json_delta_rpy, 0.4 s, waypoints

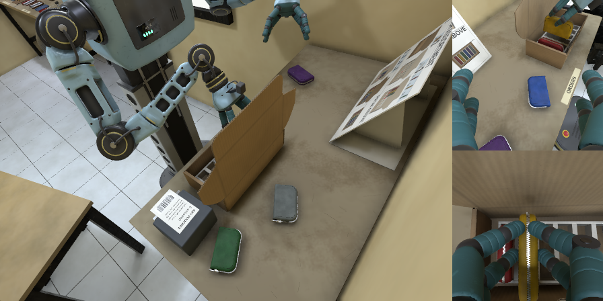R 431 -33 138, 57 -1 -82, -1 -100 0, 2, tips 19 -10 129, 19 8 128, -19 18 131, -19 -17 131. L 348 302 226, 44 -74 -51, -86 -51 0, 112, tips 19 66 131, 19 -66 131, -19 -66 131, -19 66 131. Base. Camera 770 -396 659, -49 39 -78, 75 64 -16

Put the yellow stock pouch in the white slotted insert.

{"right": {"position": {"x": 0.3, "y": 1.0, "z": -29.9}, "rotation": {"roll": -0.5, "pitch": 0.8, "yaw": 0.0}, "thumb": {"thumb_x": 0.0, "thumb_y": 0.1, "thumb_z": -0.1}, "index": {"index_x": 0.0, "index_y": -0.2, "index_z": -0.1}, "middle": {"middle_x": 0.0, "middle_y": -10.5, "middle_z": -3.4}, "ring": {"ring_x": 0.0, "ring_y": 9.6, "ring_z": -3.3}}, "left": {"position": {"x": 0.0, "y": -0.1, "z": 0.0}, "thumb": {"thumb_x": 0.0, "thumb_y": 0.2, "thumb_z": -0.1}, "index": {"index_x": 0.0, "index_y": 0.6, "index_z": -0.2}, "middle": {"middle_x": 0.0, "middle_y": -0.6, "middle_z": -0.8}, "ring": {"ring_x": 0.0, "ring_y": 0.2, "ring_z": -0.7}}, "base": {"forward": 0.1, "left": 0.0, "turn_left": 0.0}}
